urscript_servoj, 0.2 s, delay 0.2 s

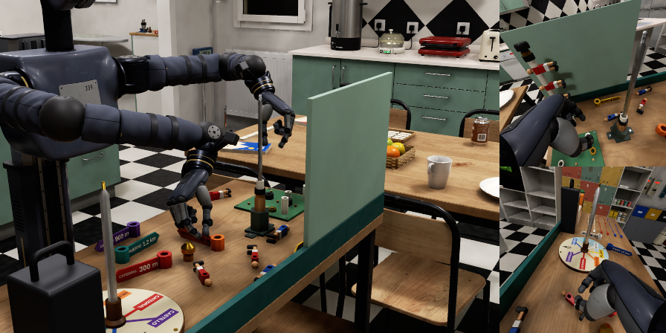R joints 91 10 -104 74 -117 108 -9, 629 -123 100, 43 -9 -90, -18 -98 1, 0, tips 16 35 122, 17 55 122, 6 44 72, -10 40 65, -21 39 58. L joints 89 69 -82 114 71 -58 68, 559 251 203, 8 -40 -91, -98 -18 0, 17, tips 15 -25 124, 15 -70 126, 6 -43 74, -10 -41 65, -21 -40 59. Torso joints 657. Base. Camera 1373 -966 600, -56 77 -30, 81 59 0
servoj([1.5886, 0.1733, -1.8237, 1.2940, -2.0447, 1.8824, -0.1540]) # right
rq_move(255) # right
set_thumb([0.016, 0.035, 0.122]) # right
set_index([0.017, 0.055, 0.122]) # right
set_middle([0.006, 0.044, 0.072]) # right
set_ring([-0.010, 0.040, 0.065]) # right
set_little([-0.021, 0.039, 0.058]) # right
servoj([1.5480, 1.2044, -1.4258, 1.9812, 1.2462, -1.0158, 1.1854]) # left
rq_move(210) # left
set_thumb([0.015, -0.025, 0.124]) # left
set_index([0.015, -0.070, 0.126]) # left
set_middle([0.006, -0.043, 0.074]) # left
set_ring([-0.010, -0.041, 0.065]) # left
set_little([-0.021, -0.040, 0.059]) # left
set_torso([0.657])
set_base([0.000, 0.000, 0.0000])

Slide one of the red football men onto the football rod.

servoj([1.4738, -0.0160, -1.8087, 0.8498, -1.9933, 1.9143, -0.0647]) # right
rq_move(212) # right
set_thumb([0.015, 0.025, 0.124]) # right
set_index([0.016, 0.069, 0.125]) # right
set_middle([0.006, 0.043, 0.074]) # right
set_ring([-0.010, 0.040, 0.066]) # right
set_little([-0.021, 0.039, 0.060]) # right
servoj([1.5570, 1.2090, -1.4357, 1.9820, 1.2537, -1.0132, 1.1798]) # left
rq_move(209) # left
set_index([0.015, -0.069, 0.125]) # left
set_ring([-0.010, -0.040, 0.066]) # left
set_base([0.000, 0.000, -0.0005])
